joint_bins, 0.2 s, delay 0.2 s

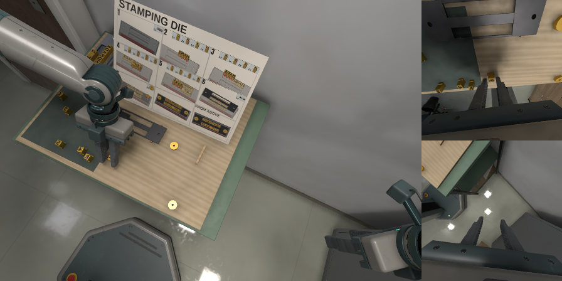R joints 99 74 -90 110 95 -97 -2, 511 -475 205, 0 1 -100, 61 -79 0, 50. L joints 96 31 -118 112 113 -69 76, 429 129 42, -43 -5 -90, 12 -99 0, 25. Torso joints 731. Base. Camera 381 -155 717, 35 7 -94, 46 -88 10

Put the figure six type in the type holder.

128 128 128 128 128 128 128 100 130 128 129 130 129 127 129 0 128 128 128 128
